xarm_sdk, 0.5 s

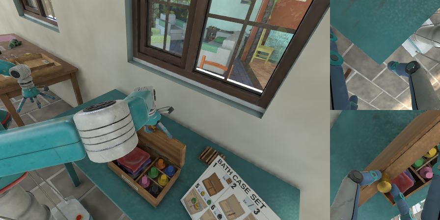R 540 -381 289, 31 0 -95, -95 1 -31, 21, tips 0 -17 123, 96 0 109, 0 18 123, -96 0 108. L 326 337 158, 0 -13 -99, 0 -99 13, 84, tips 0 15 123, 94 0 111, 0 -83 118, -96 0 108. Base. Camera 109 -699 811, 67 42 -61, 59 -80 10
right.set_servo_cartesian([539.8, -381.1, 289.5, -162.1, 0.3, -90.4])
right.set_gripper_position(144)
right.move_thumb(0.0, -17.3, 122.9)
right.move_index(96.1, 0.0, 108.5)
right.move_middle(0.0, 17.5, 123.1)
right.move_ring(-96.5, 0.0, 108.3)
left.set_servo_cartesian([326.2, 336.9, 158.4, 172.5, 0.0, 0.0])
left.set_gripper_position(567)
left.move_thumb(0.0, 14.9, 122.9)
left.move_index(93.8, 0.0, 110.8)
left.move_middle(0.0, -82.7, 117.8)
left.move_ring(-96.3, 0.0, 108.5)
base.move(0.0, 0.0, 0.0)

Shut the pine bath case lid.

right.set_servo_cartesian([491.6, -381.4, 273.8, -155.0, 0.1, -90.4])
right.set_gripper_position(153)
right.move_thumb(0.0, -18.5, 122.9)
right.move_index(96.9, 0.0, 108.1)
right.move_middle(0.0, 18.1, 123.2)
right.move_ring(-96.5, 0.0, 108.5)
left.set_servo_cartesian([326.1, 336.9, 158.5, 172.5, 0.0, 0.0])
left.set_gripper_position(565)
left.move_thumb(0.0, 14.8, 122.9)
left.move_index(94.8, 0.0, 109.5)
left.move_middle(0.0, -82.7, 117.9)
left.move_ring(-96.2, 0.0, 108.1)
base.move(-0.1, 0.0, 0.0)
